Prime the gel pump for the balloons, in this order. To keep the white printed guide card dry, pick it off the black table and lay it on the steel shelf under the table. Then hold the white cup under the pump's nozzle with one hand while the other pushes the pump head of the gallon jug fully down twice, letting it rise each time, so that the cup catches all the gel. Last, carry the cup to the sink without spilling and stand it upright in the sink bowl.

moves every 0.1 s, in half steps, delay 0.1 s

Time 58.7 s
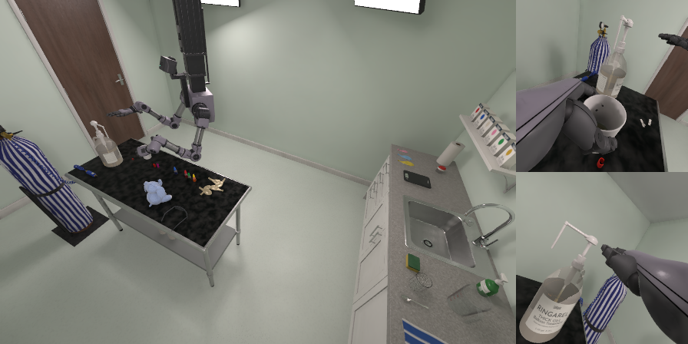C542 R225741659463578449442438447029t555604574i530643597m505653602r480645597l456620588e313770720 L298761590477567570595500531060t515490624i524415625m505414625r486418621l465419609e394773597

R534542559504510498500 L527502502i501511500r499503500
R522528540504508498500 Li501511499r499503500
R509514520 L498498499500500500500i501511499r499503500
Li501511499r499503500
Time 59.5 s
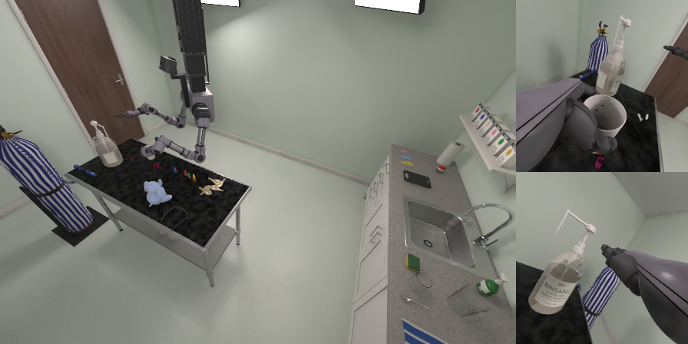C542 R230747668461579453438440450029t555604574i530643597m505653602r480645597l456620588e321774730 L301761591477567571595500531060t515490624i524415626m505414625r486418622l465419609e399773595

R500500500 Li501511499r499503499 B498501501
Rl500499500 Li501511499r499503499 B496503502
Li501511499r499503499 B493507504
Li501511500r499503500 B489511507
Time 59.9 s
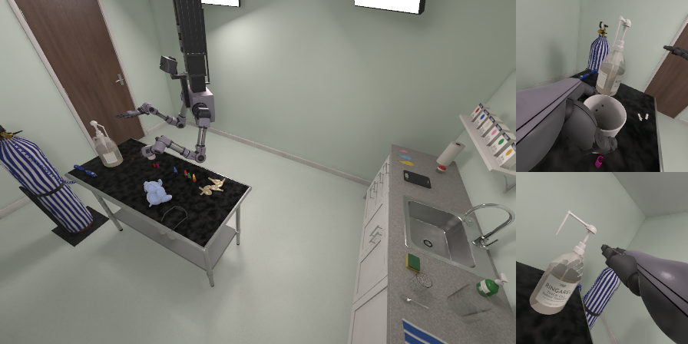C542 R231747667462579453438440449029t555604574i530643597m505653602r480645597l457618590e322774729 L303761590476567571595500532060t515490624i524415625m505414625r486418621l465419609e401773595

Rl499504495 Li501511500r499503500 B485515510
Li501511500r499503500 B481518512
Rl499504495 Li501511500r499503500 B478521513
Li501511499r499503500 B475524515
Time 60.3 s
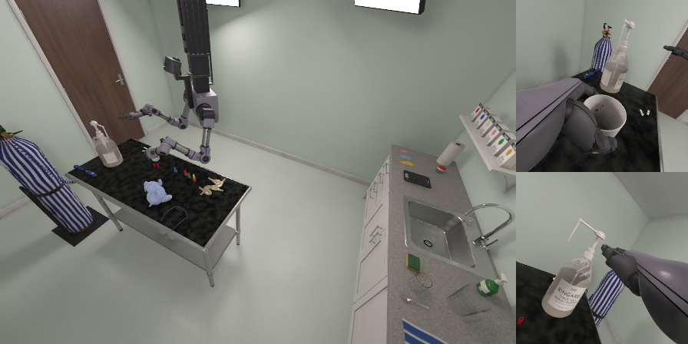C542 R242747659463579451440440447029t555604574i530643597m505653602r480645597l456620588e330774724 L316761585474567570594500535060t515490624i524415626m505414625r486418621l465419609e413773593

Li501511499r499503500 B472528518
Li501511499r499503500 B469530520
Li501511500r499503500 B466533521
Li501511500r499503500 B463535522
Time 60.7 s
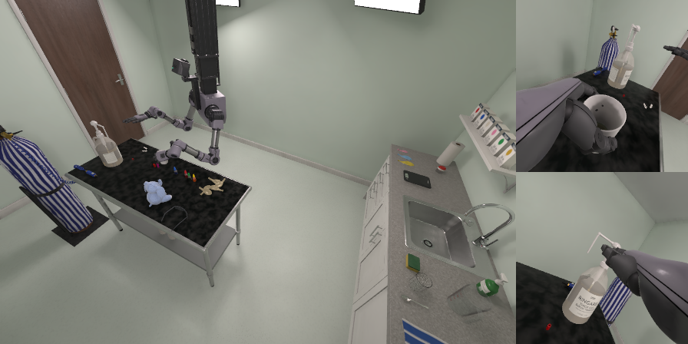C542 R260747647466579449443440444029t555604574i530643597m505653602r480645597l456620589e345774716 L338761576470567568592500540060t515490624i524415625m505414625r486418621l465419609e435773589

Li501511500r499503500 B460538524
Li501511500r499503500 B458540526
Li501511500r499503500 B455543529
Li501511499r499503500 B452545530
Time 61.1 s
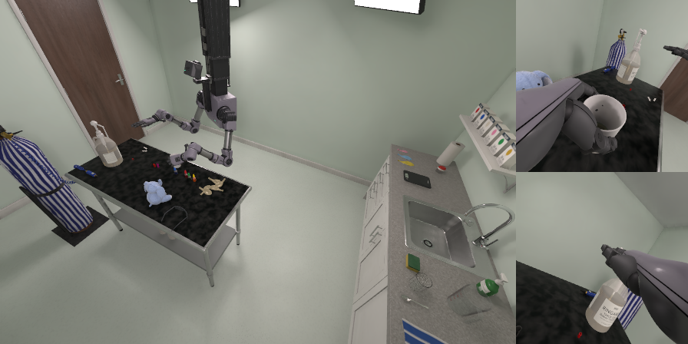C542 R286747632470579447447440440029t555604574i530643597m505653602r480645597l456620589e365774707 L369761567465567566589500546060t515490624i524415626m505414625r486418622l465419609e465773587

Li501511499r499503500 B450547531
Li501511499r499503500 B448549531
Li501511500r499503500 B447550533
Li501511500r499504500 B445551533
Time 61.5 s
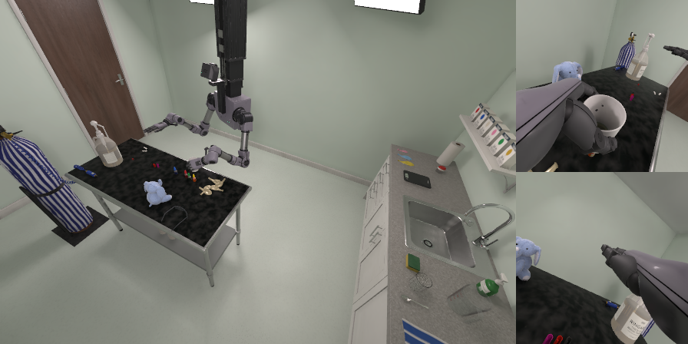C542 R319747615475579445453440436029t555604574i530643597m505653602r480645597l456620589e392774698 L408761558460567563584500554060t515490624i524415625m505414625r486418622l465419609e501773587

Li501511500r499504500 B445551534
Li501511500r499503499 B443552535
Li501511499r499503499 B443553535
Li501511499r499503499 B441555536
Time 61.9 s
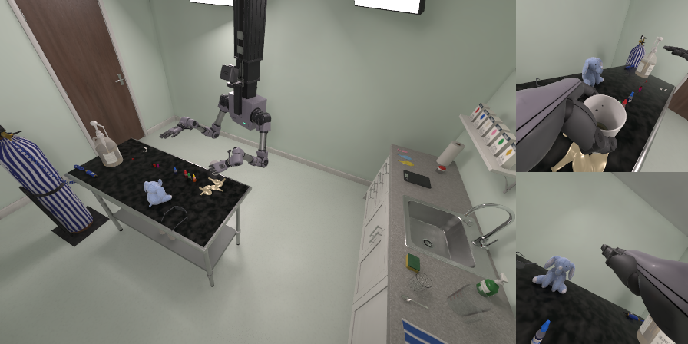C542 R352747603479579443459440432029t555604574i530643597m505653602r480645597l456620588e413774692 L445761554454567559579500561060t515490624i524415626m505414625r486418621l465419609e530773590

Li501511499r499503500 B443554535
Li501511500r499503500 B442554536
Li501511500r499503500 B441555536
Li501511500r499503500 B443554535
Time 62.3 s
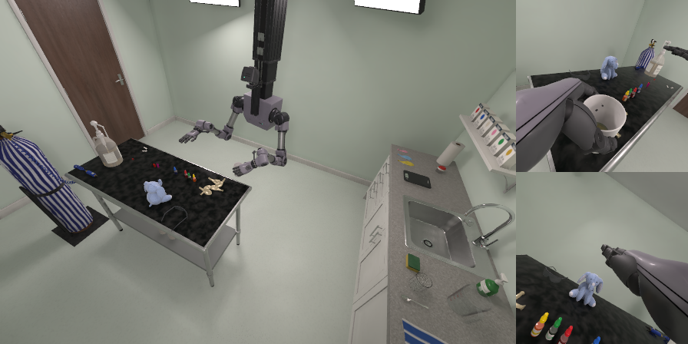C542 R398747591486579441467440427029t555604574i530643597m505653602r480645597l456620588e452774686 L496761553448567553572500570060t515490624i524415626m505414625r486418621l465419609e581773600

Li501511500r499503500 B443554535
Li501511500r499503500 B444552534
Li501511499r499503500 B444551534
Li501511499r499503500 B445551534
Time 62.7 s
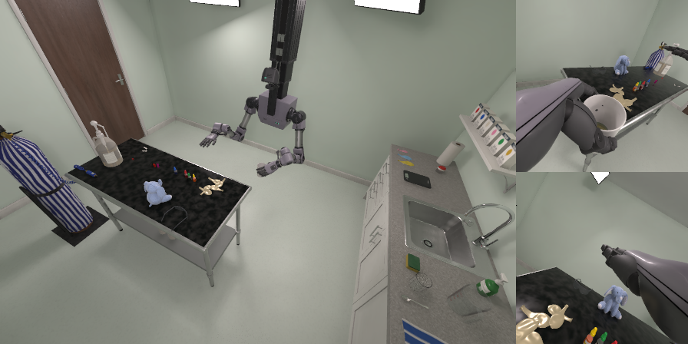C542 R437747585492579440474440424029t555604574i530643597m505653602r480645597l456620588e482774685 L539761557443567548564500577060t515490624i524415626m505414625r486418621l465419609e620773612

Li501511499r499503500 B447550533
Li501511500r499503500 B449548531
Li501511500r499503500 B450547530
Li501511500r499503500 B452545530
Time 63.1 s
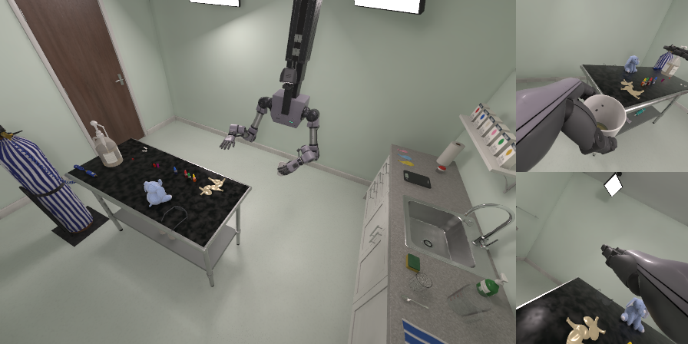C542 R475747583498579439481440422029t555604574i530643597m505653602r480645597l456620588e510774687 L579761564439567542557500582060t515490624i524415626m505414625r486418622l465419609e654773626

Li501511500r499503500 B456542528
Li501511499r499503500 B458540526
Li501511499r499503500 B460538525
Li501511499r499503500 B462536523
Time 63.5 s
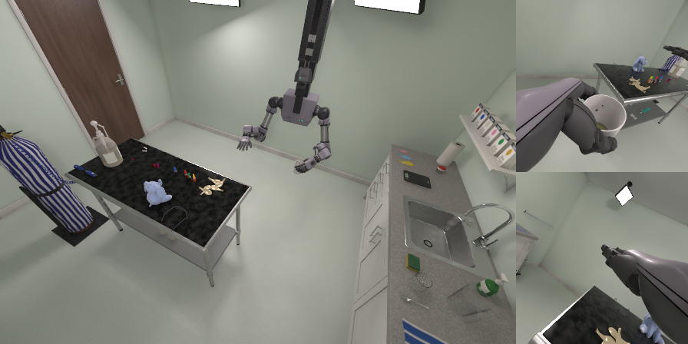C542 R502747583502579439486440421029t555604574i530643597m505653602r480645597l456620588e528774689 L607761571436567538551500586060t515490624i524415625m505414625r486418622l465419609e675773637

Li501511500r499503500 B465533522
Li501511500r499503500 B468531520
Li501511500r499503499 B472527518
Li501511500r499504499 B475524515
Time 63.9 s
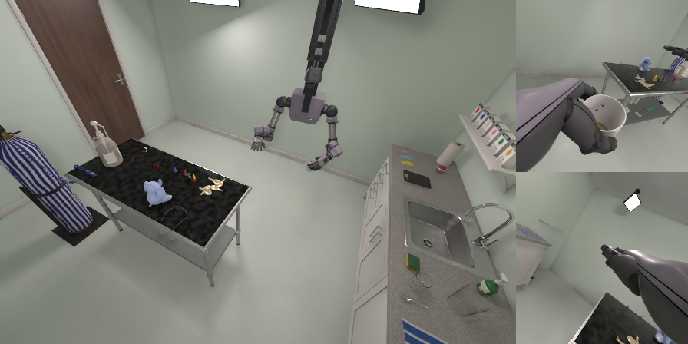C542 R529747586506579439491440421029t555604574i530643597m505653602r480645597l456620588e550774693 L635761581434567534546500589060t515490624i524415626m505414625r486418622l465419609e701773653

Rl500499500 Li501511500r499503500 B478521513
Li501511499r499503500 B482518511
Li501511499r499503500 B485515510
Rl499504495 Li501511499r499503500 B489511507
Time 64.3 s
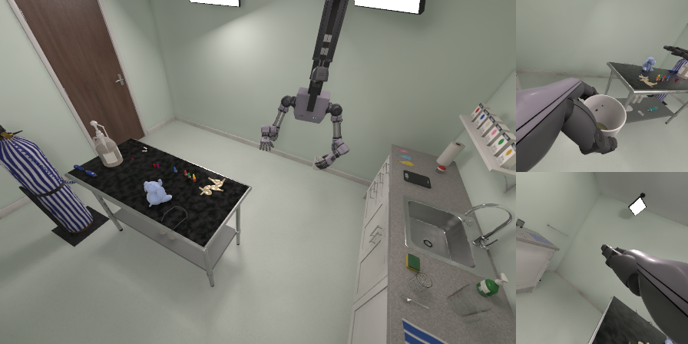C542 R542747588508579440494440420029t555604574i530643597m505653602r480645597l457618591e559774695 L648761586433567532543500590060t515490624i524415626m505414625r486418622l465419609e710773659

Li501511500r499503500 B492508505
Li501511500r499503500
Li501511500r499503500 B500502502
Li501511500r499503500 B504505503
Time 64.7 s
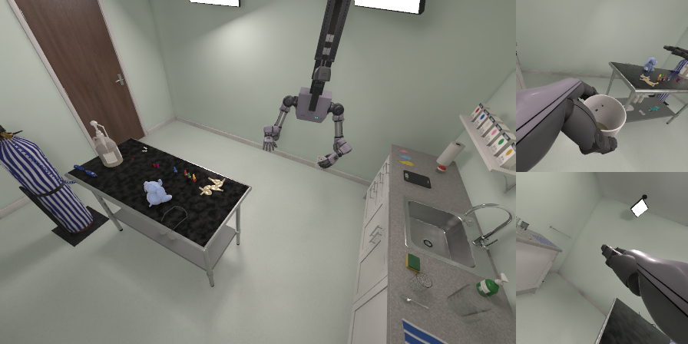C542 R547747588509579440495440420029t555604574i530643597m505653602r480645597l456620588e563774697 L652761588432567531542500591060t515490624i524415626m505414625r486418622l465419609e715773662

Li501511499r499503500 B508511505
Li501511499r499503500 B512517508
Li501511499r499503500 B516522511
Li501511500r499503499 B521528513
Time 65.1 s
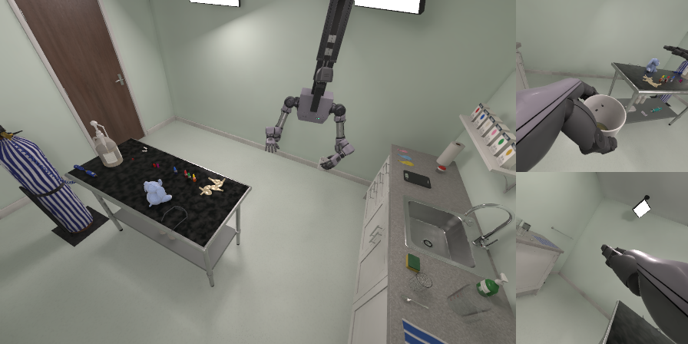C542 R554747580510579440497440420029t555604574i530643597m505653602r480645597l456620588e568774689 L660761582432567529540500592060t515490624i524415625m505414625r486418622l465419609e721773658

Li501511500r499503499 B525533516
Li501511500r499503500 B528538518
Li501511500r499503500 B532543521
Li501511500r499503500 B535547522
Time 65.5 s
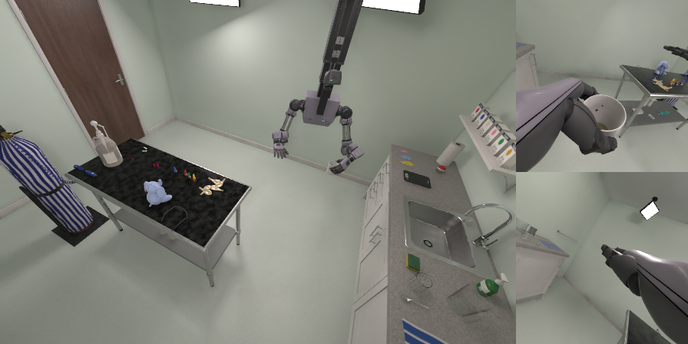C542 R570747564512579440500440420029t555604574i530643597m505653602r480645597l456620588e578774676 L675761571430567527536500593060t515490624i524415626m505414625r486418621l465419609e731773651

Li501511499m499508499r499503500 B537550524
Li501511499m499508499r499503500 B539553526
Li501511499m499508499r499503500 B541556528
Li501511500m499508499r499503500 B542558528
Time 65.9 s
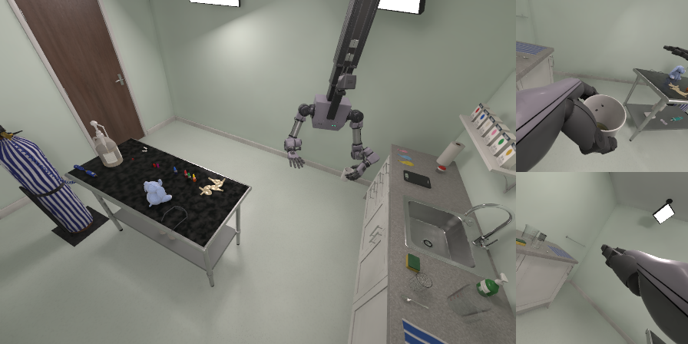C542 R602747536517579441506440420029t555604574i530643597m505653602r480645597l456620588e603774646 L706761551429567521528500596060t515490624i524415625m505414625r486418622l465419609e758773634

Li501511500m499508499r499503500 B544560529
Rl500499500 Li501511500m499508499r499503500 B546562529
Li501511500m499508499r499503500 B546563530
Li501511499m499508499r499503500 B546563530
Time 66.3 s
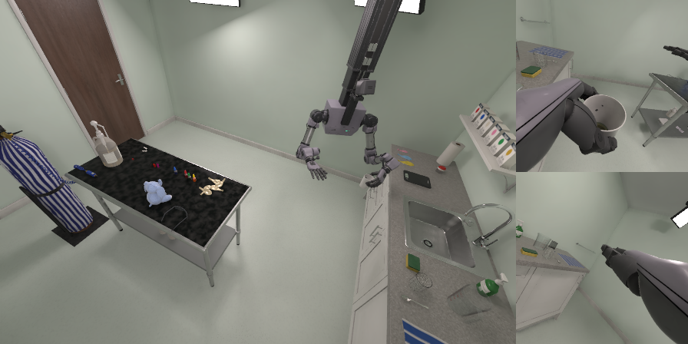C542 R637747509522579443513440421029t555604574i530643597m505653602r480645597l457618590e629774619 L740761533427567515520500598060t515490624i524415626m505414625r486418622l465419609e785773620

Rl499504495 Li501511499m499508499r499503499 B544561530
Li501511499m499508499r499503499 B544560529
Li501511500m499508499r499503500 B544560529
Li501511500m499508499r499503500 B542557527
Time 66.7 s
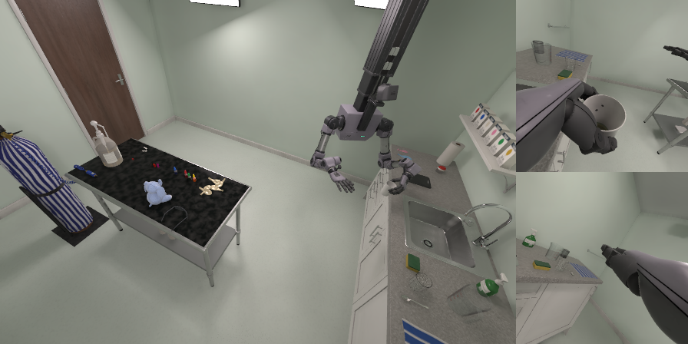C542 R675747486527579445520440423029t555604574i530643597m505653602r480645597l456620589e657774595 L775761518426567509512500599060t515490624i524415625m505414625r486418621l465419609e812773609

Li501511500m499508499r499503500 B540555526
Li501511500m499508499r499503500 B538551525
Li501511500m499508499r499503500 B535547523
Li501511499m499508499r499503500 B533544522
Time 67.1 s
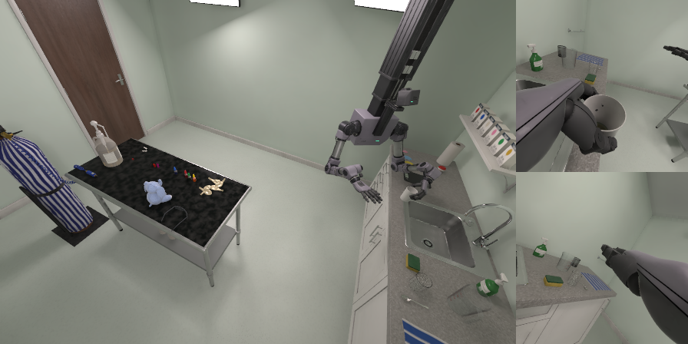C542 R704747470530579447525440424029t555604574i530643597m505653602r480645597l456620588e677774580 L803761509426567504505500600060t515490624i524415626m505414625r486418621l465419609e831773602

Li501511499m499508499r499503500 B529539519
Li501511499m499508499r499503500 B526534517
Li501511500m499508499r499503500 B521529514
Li501511500m499508499r499503500 B517523511
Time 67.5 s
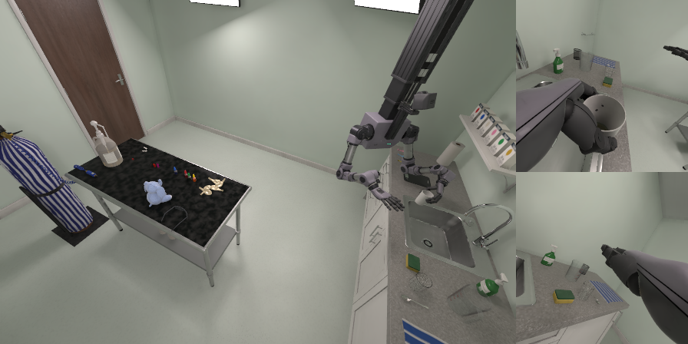C542 R730747459533579449528440425029t555604574i530643597m505653602r480645597l456620588e698774566 L826761503426567500500500600060t515490624i524415625m505414625r486418622l465419609e850773597

Li501511500m499508499r499503500 B513518508
Li501511500m499508499r499503500 B510512506
Li501511499m499508499r499503499 B505506503
Li501511499m499508499r499503499 B503500502
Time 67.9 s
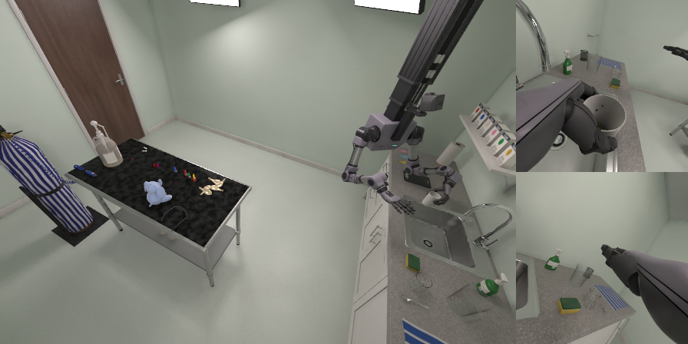C542 R741747454534579449530440426029t555604574i530643597m505653602r480645597l456620588e708774560 L836761500426567498498500600060t515490624i524415626m505414625r486418622l465419609e859773595

Li501511499m499508499r499503500 B504493504
Li501510500m499508499r499503500 B509486508
Li501511500m499508499r499503500 B514480512
Li501511500m499508499r499503500 B518474515
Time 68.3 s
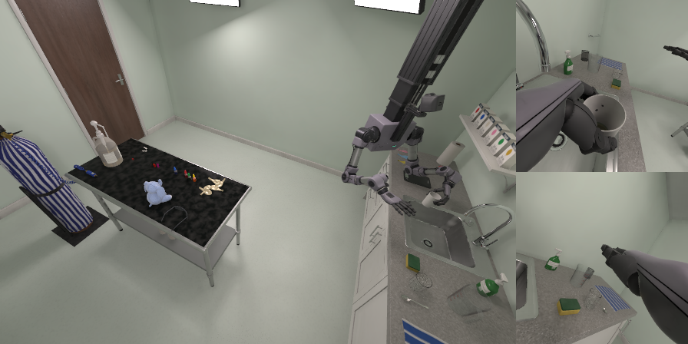C542 R740747450535579450532440427029t555604574i530643597m505653602r480645597l456620588e705774554 L834761498426567497496500600060t515490624i524415626m505414625r486418621l465419609e856773593

Li501511500m499509499r499503500 B522467519
Li501511499r499503500 B526461523
Li501511499m499508499r499503500 B530456526
Li501511499m499508499r499503500 B534452529
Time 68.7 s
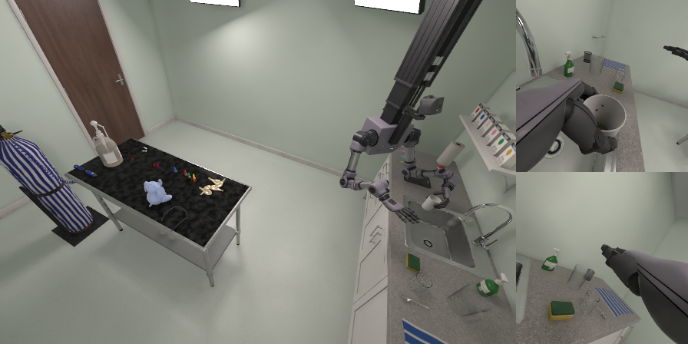C542 R737747435538579452536440429029t555604574i530643597m505653602r480645597l456620588e696774537 L828761489426567492490500599060t515490624i524415625m505414625r486418622l465419609e844773585

Rl500499500 Li501510500m499508499r499503500 B537448531
Li501511500r499503500 B539444533
Li501511500m499509499r499503500 B540442534
Rl499504495 Li501511500m499509499r499503499 B542439536
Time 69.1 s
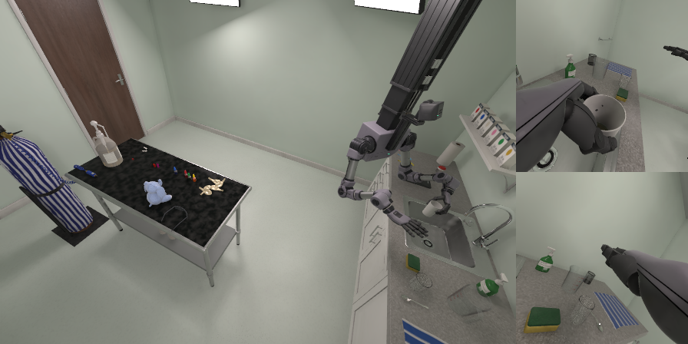C542 R735747413542579456543440432029t555604574i530643597m505653602r480645597l457618591e685774510 L821761474427567486481500598060t515490624i524415626m505414625r486418622l465419609e828773571

Li501511500m499509499r499503499 B544438537
Li501511499m499508499r499503500 B543438536
Li501511499m499508499r499503500 B543439536
Li501511499m499508499r499503500 B542440536
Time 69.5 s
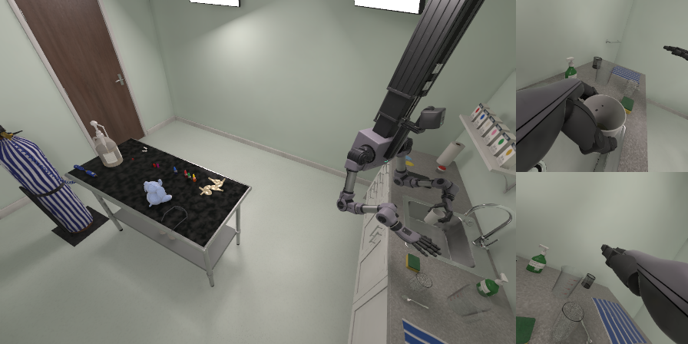C542 R735747390546579460549440437029t555604574i530643597m505653602r480645597l456620588e678774486 L815761459429567479472500596060t515490624i524415626m505414625r486418621l465419609e815773559

Li502511500m499509499r499503500 B541441535
Li502511500m499509499r499503500 B540443534
Li502511500m499509499r499503500 B537446531
Li502511500m499509499r499503500 B534450529
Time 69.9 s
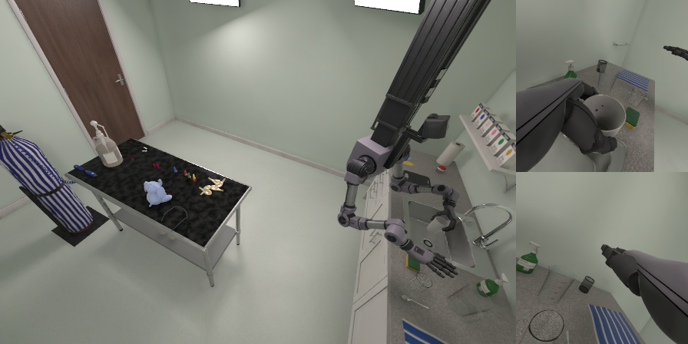C542 R738747363550579465555440442029t555604574i530643597m505653602r480645597l456620588e670774449 L810761440431567471461500592060t515490624i524415626m505414625r486418622l465419609e798773537

Li502511500m499509499r499503500 B531455526
Li502511499m499509499r499503500 B527461523
Li502511499m499509499r499503500 B523466521
Li502511499m499508499r499503500 B519472517
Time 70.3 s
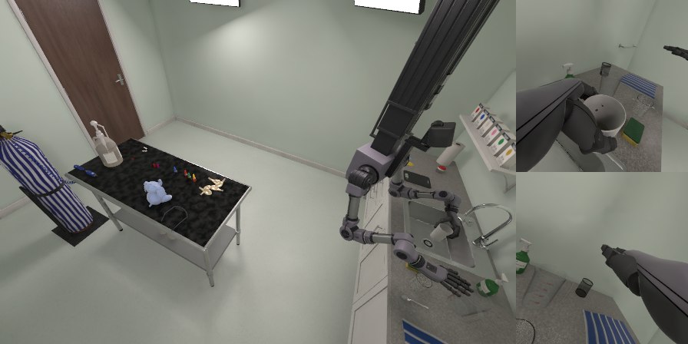C542 R741747346552579469559440446029t555604574i530643597m505653602r480645597l456620588e667774427 L807761428434567466455500589060t515490624i524415625m505414625r486418622l465419609e789773524

Li502510500m499509499r498503500 B514478513
Li502510500m499509499r498503499 B510485508
Li502511500m499509499r498503499 B505491505
Li502511500m499509499r498503500
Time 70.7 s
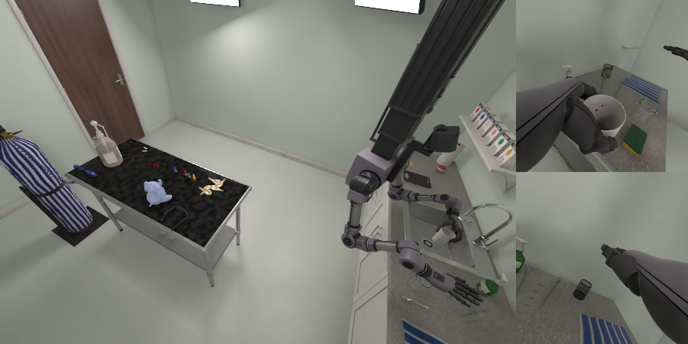C542 R743747340553579470561440448029t555604574i530643597m505653602r480645597l456620588e666774418 L807761424434567465453500588060t515490624i524415626m505414625r486418621l465419609e785773519

Li502511500m499509499r498503500
Li502511500m499509499r498503500
Li502511499m499509499r498503500
Li502511499m499509499r498503500
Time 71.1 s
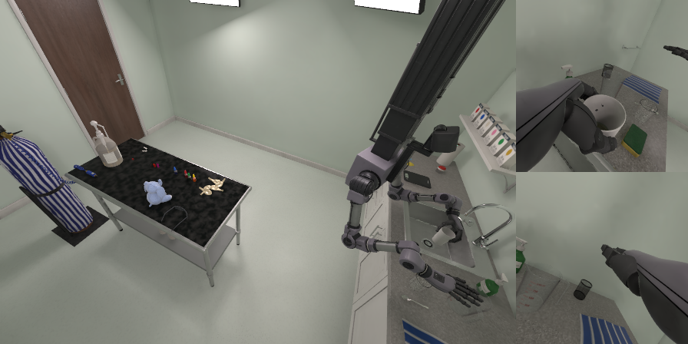C542 R743747340553579470561440448029t555604574i530643597m505653602r480645597l456620588e666774419 L807761424435567465453500588060t515490624i524415626m505414625r486418621l465419609e785773519

Li502511499m499509499r498503500
Rl500499500 Li502510500m499509499r498503500
Li502510500m499509499r498503500
Li502510500m499509499r498503500
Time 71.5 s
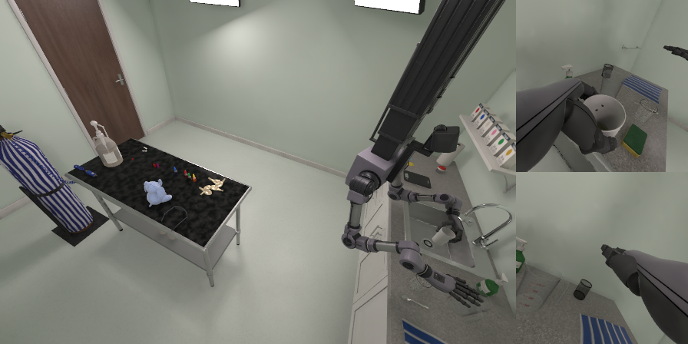C542 R743747340553579470561440448029t555604574i530643597m505653602r480645597l457618590e666774419 L807761424435567465453500588060t515490624i524415625m505414625r486417622l465419609e785773519

Rl499504495 Li502511500m499509499r498503500
L502502501i502511500m499509499r498503500
L514518508500496500500i502511500m499509499r498503500
L526540519500494500500i502511499m499509499r498503500
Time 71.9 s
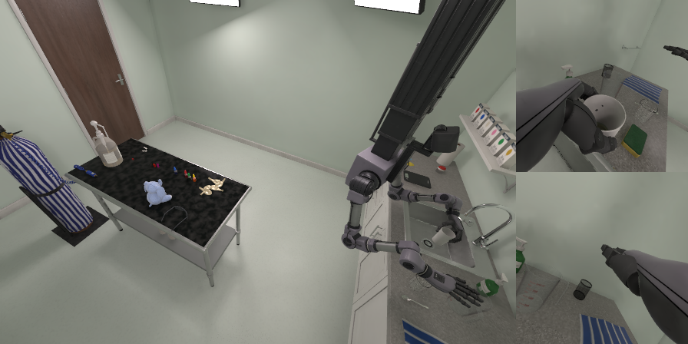C542 R743747340553579470561440448029t555604574i530643597m505653602r480645597l456620589e666774419 L808762424435567464452500588060t515490624i524415626m505414625r486418622l465419609e785773521

L541566532500490500500i502511499m499509499r498503500
L549580539500486500500i502511499m499509499r498503500
L555590544500484500500i502510500m499509499r498503500
L553590540500484500500i502510500m499509499r498503499
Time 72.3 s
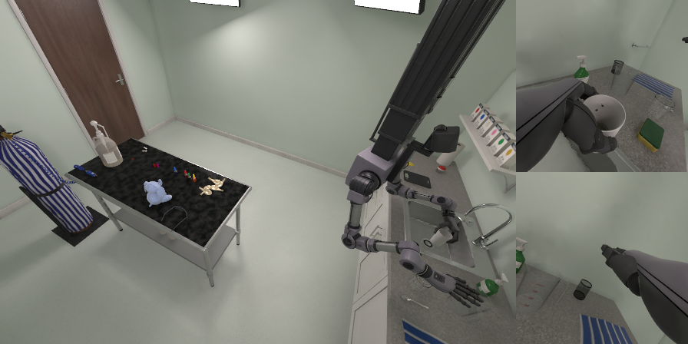C542 R743747340553579471561440448029t555604574i530643597m505653602r480645597l456620588e666774418 L817778432438567459445500583060t515490624i524415625m505414625r486418622l465419609e787771535

L551592536500484500500i502510500m499509499r498503499
L546596533500484500500i502511500m499509499r498503500
L541600528500482500500i502511500m499509499r498503500
L538606521500480500500i502511500m499509499r498503500
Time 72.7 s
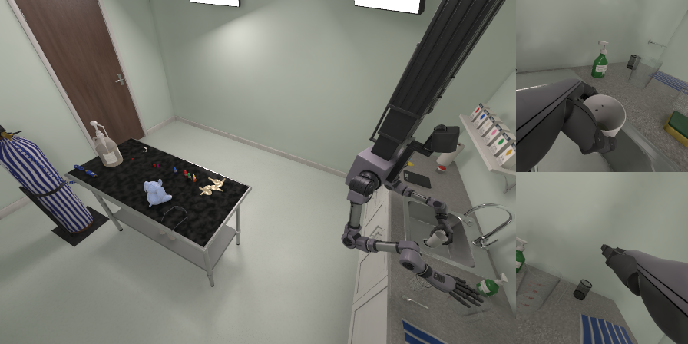C542 R743747340553579470561440448029t555604574i530643597m505653602r480645597l456620588e666774418 L827797438443566452436500577060t515490624i524415626m505414625r486418621l465419609e785770542

L533608516501480498500i502511499m499509499r498503500
L530604512501482498500i502511499m499509499r498503500
L523596509501484498500i502511499m499509499r498503500
L517586506501488498500i502510500m499509499r498503500
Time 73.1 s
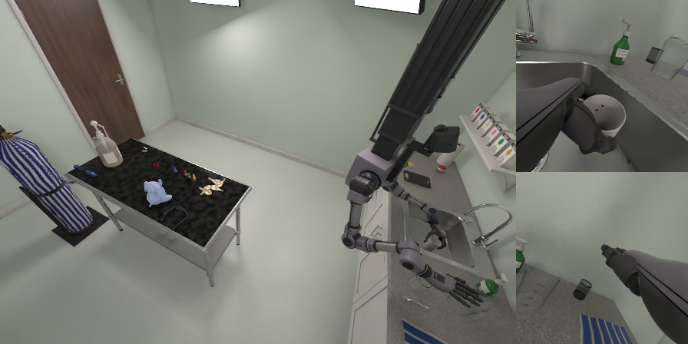C542 R743747340553579470561440448029t555604574i530643597m505653602r480645597l456620588e666774419 L834818441449567445427500568060t515490624i524415625m505414625r486418621l465419609e781773539

L508574503500492500500i502510500m499509499r498503500
L502564501i502510500m499509499r498503500
L500546500i502511500m499509499r498503500
L500532500i502511500m499509499r498503500
